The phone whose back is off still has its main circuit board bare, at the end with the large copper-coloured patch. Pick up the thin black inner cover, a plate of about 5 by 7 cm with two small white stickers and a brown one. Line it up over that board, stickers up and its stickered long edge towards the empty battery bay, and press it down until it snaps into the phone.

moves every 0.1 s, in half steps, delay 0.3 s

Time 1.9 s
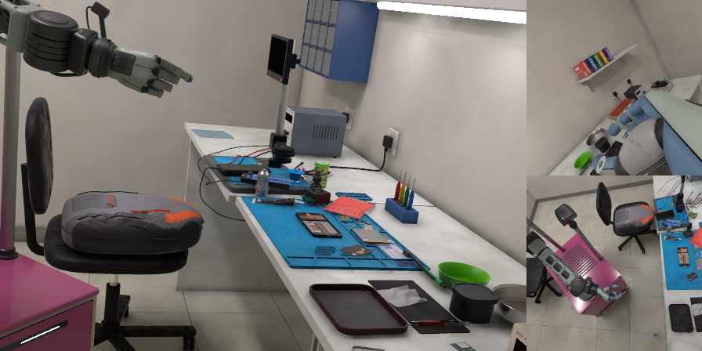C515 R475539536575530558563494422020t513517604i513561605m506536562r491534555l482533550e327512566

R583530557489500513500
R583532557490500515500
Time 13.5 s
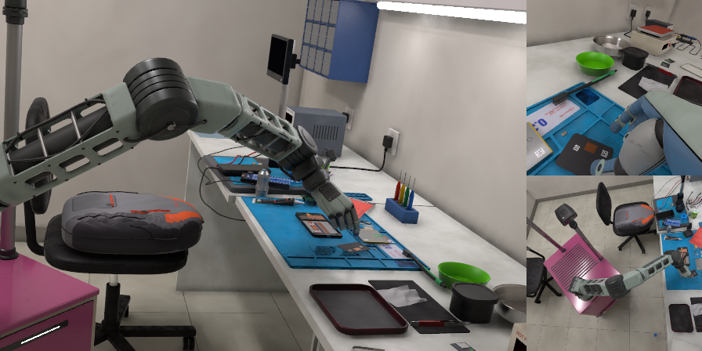C515 R564619604542587527553500415023t513515605i513564605m506536562r492534555l482533550e461551539

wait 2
R498500501
R507506505
R517514511
R523524513500498500500
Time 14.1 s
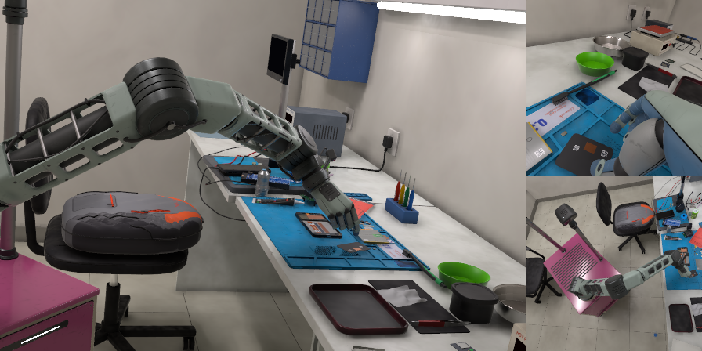C515 R564620604542587527553500415023t513515605i513564605m506536562r492534555l482533550e461551539

R520530512
R514528508
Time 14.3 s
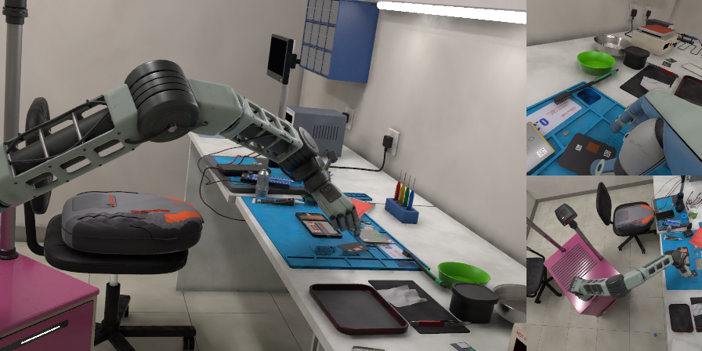C515 R566621605542587527553500415023t513515605i513564605m506536562r492534555l482533550e463553540

R506522503
R500512500
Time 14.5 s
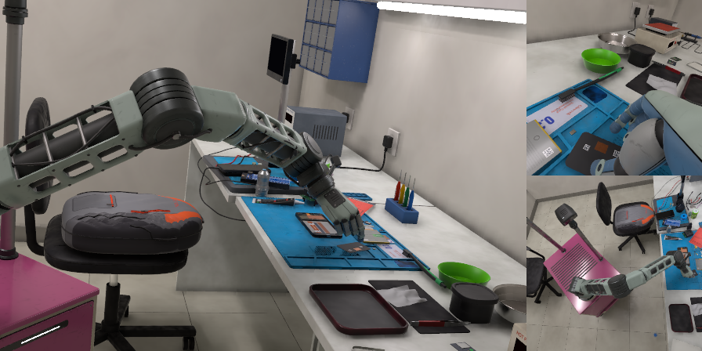C515 R569625607541587527554501416023t513515605i513564605m506536562r492534555l482533550e465557542

R497506499
R497502499
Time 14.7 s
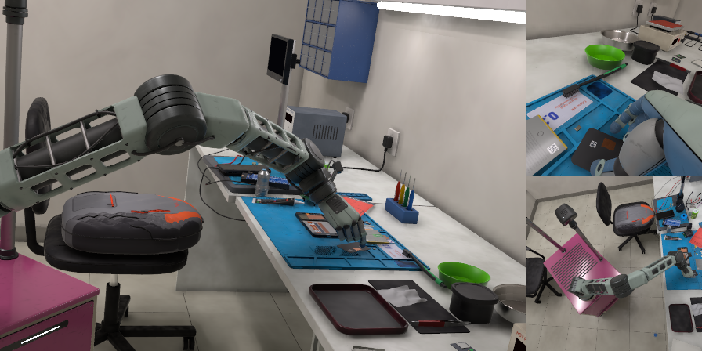C515 R570628607542587527554500416023t513515605i513564605m506536562r492534555l482533550e466559543

R499502498
hold
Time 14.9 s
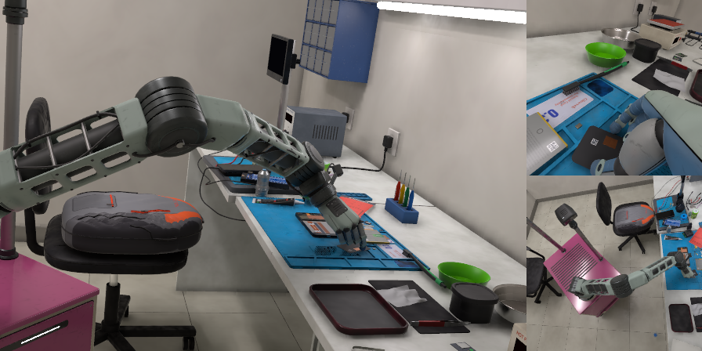C515 R570629607542587527554500416023t513515605i513564605m506536562r492534555l482533550e466559543

R498500501
R498502501
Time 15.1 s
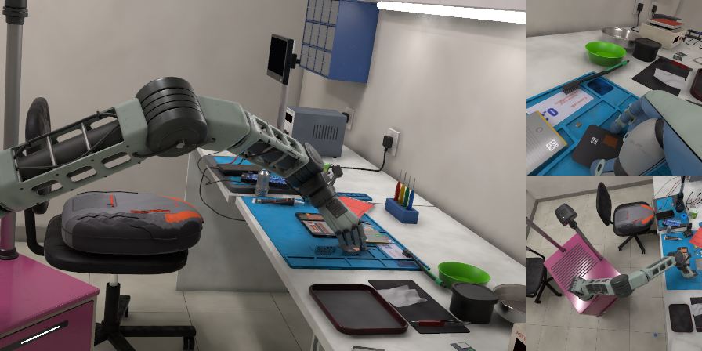C515 R570630607542587527554500416023t513515605i513564605m506536562r492534555l482533550e466559543

hold
R497500499
hold
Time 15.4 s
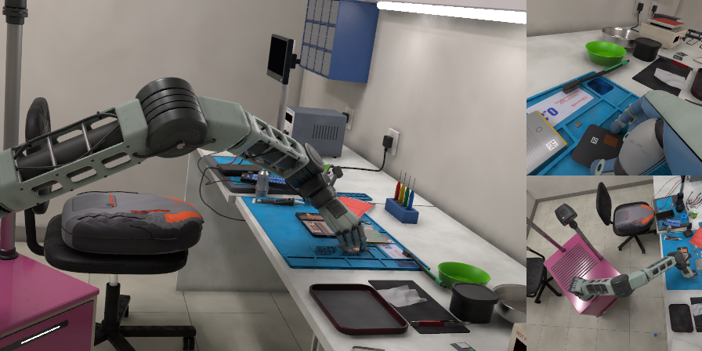C515 R570630607542587527554500416023t513515605i513564605m506536562r492534555l482533550e466559543

Rt499500499
hold
hold
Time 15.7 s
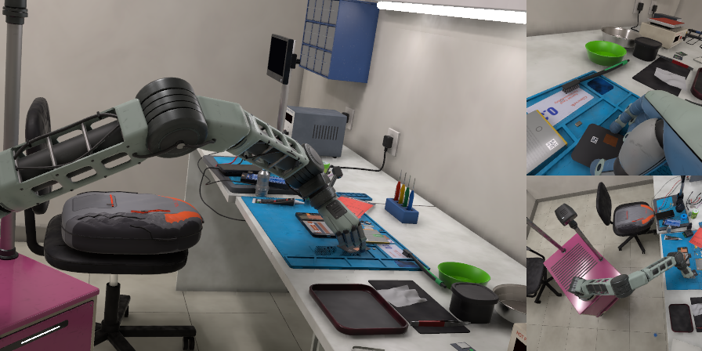C515 R570630607542587527554500416023t513515604i513564605m506536562r492534555l482533550e466559543

hold
Rt499504500i500496500
hold
Ri500496500
Rt500499500i500495500
hold
Ri500495500
Rt499500500i499494500
hold
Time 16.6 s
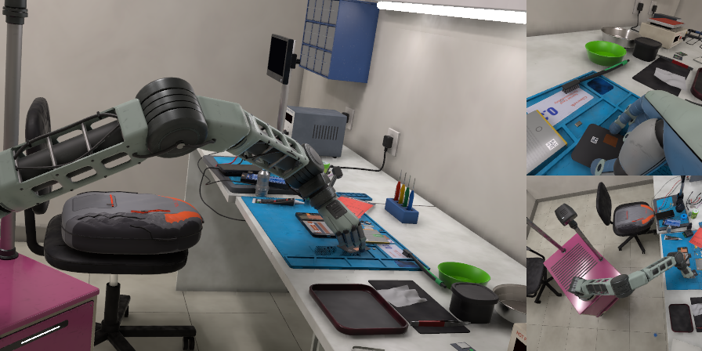C515 R570630607542587527554500416022t513515604i513561606m506536562r492534555l482533550e466559543

Ri500493499
R496500502i501491499
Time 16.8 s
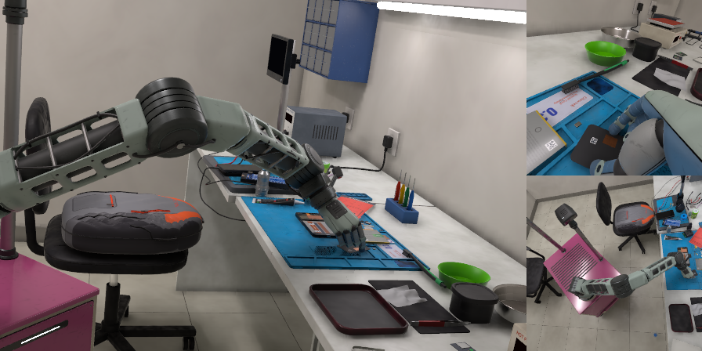C515 R570630607542587527554500416022t513514604i512561606m506536562r492534555l482533550e466559543

R496498502
Rt500502500i500496499
Rt500508499i501493498m500500499r500500499l500500499
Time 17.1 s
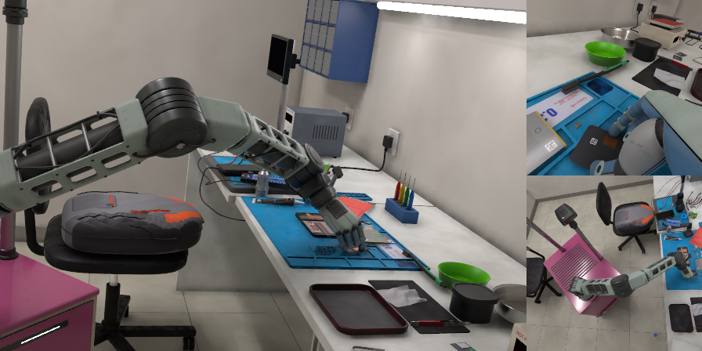C515 R570630607542587527554500416021t513514604i513558606m506536562r492534555l482533550e466559543

R498500501m500500497r500500497l500500498
R498500501
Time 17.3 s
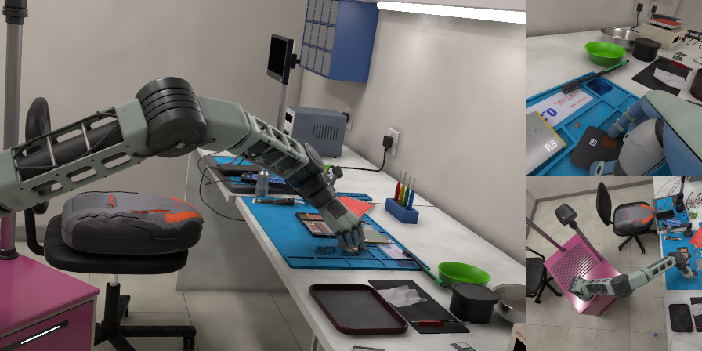C515 R570630607542587527554500416022t513513604i513557606m506536562r492534555l482533550e466559543

Rm500500497l501500498
R498498501m500500497r500500498l501500498
Rr500500498
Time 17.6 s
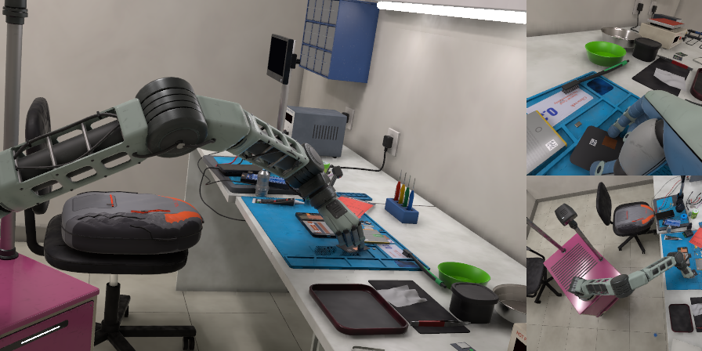C515 R570630607542587527554500416021t513513604i513558606m506536560r492534554l482533549e466559543

hold
Rt500507499m500500499r500501499l500501499
hold
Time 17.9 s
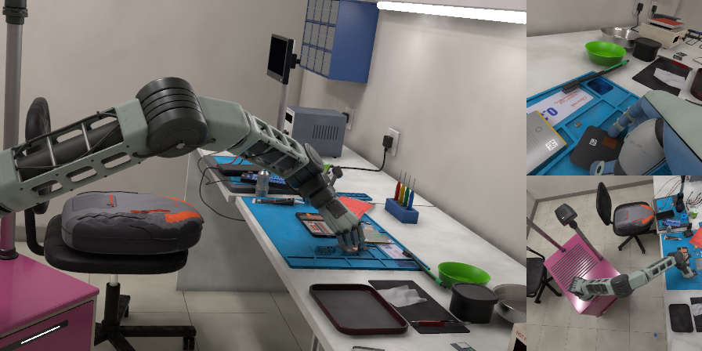C515 R570630607542587527554500416021t513513604i513558606m506537557r492534551l483533546e466559543

R498496501r500501499l500501499
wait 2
R497494499t501506500i501494499
